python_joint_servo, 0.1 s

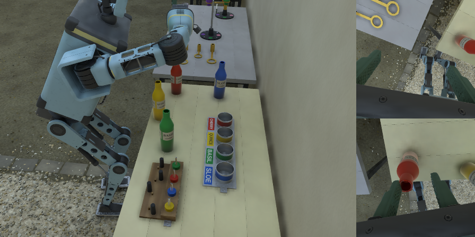R joints 135 4 -87 90 -75 94 -93, 437 59 236, 0 -1 -100, 0 -100 1, 50. L joints 15 135 34 103 135 -92 33, 422 327 379, 0 0 -100, 0 -100 0, 110. Torso joints 373. Base. Camera 347 -1322 945, 5 78 -63, 100 -6 1
right.servo_j([2.353, 0.067, -1.516, 1.569, -1.307, 1.648, -1.625])
right.gripper.move(0.050)
left.servo_j([0.270, 2.348, 0.602, 1.800, 2.355, -1.601, 0.581])
left.gripper.move(0.110)
torso.move(0.373)
base.move(0.000, 0.000, 0.000)

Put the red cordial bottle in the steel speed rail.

right.servo_j([2.349, 0.014, -1.514, 1.563, -1.310, 1.634, -1.579])
